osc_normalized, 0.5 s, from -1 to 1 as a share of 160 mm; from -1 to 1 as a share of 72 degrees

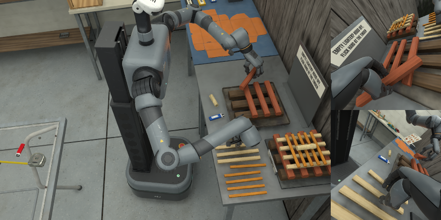R 471 -217 865, 0 0 -100, -21 98 0, 22, tips 17 27 124, 25 66 124, 6 66 125, -13 40 67. L 546 160 952, -1 0 -100, -87 48 1, 21, tips 17 -28 123, 25 -65 124, 6 -65 124, -13 -42 57. Base. Camera 350 -1026 2100, -15 61 -77, 99 14 -9

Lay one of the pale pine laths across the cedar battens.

[0.000, 0.000, 0.000, 0.000, 0.000, 0.000, 0.54, 0.000, 0.000, 0.000, 0.000, 0.000, 0.000, 0.000, 0.000, 0.000, 0.000, 0.000, 0.000, -0.312, -0.705, 0.065, 0.003, 0.002, 0.442, 0.86, 0.000, 0.000, 0.000, 0.000, 0.000, 0.000, 0.000, 0.000, 0.000, 0.000, 0.000, 0.000, 0.000, 0.000, 0.000]
